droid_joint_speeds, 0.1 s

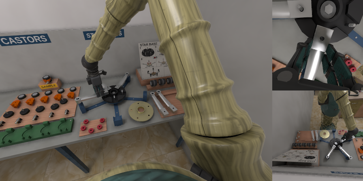R joints 136 3 25 100 -28 -43 -60, 746 -29 108, 0 0 -100, -99 -14 0, 35. Torso joints 576. Base. Head -24 42. Camera 127 -34 624, 68 -30 -66, -40 -91 0

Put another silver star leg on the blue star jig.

[-0.03, -0.01, -0.01, 0.00, -0.01, 0.03, 0.01, 0.82, -0.001, 0.000, 0.000, 0.00, 0.00, 0.00]
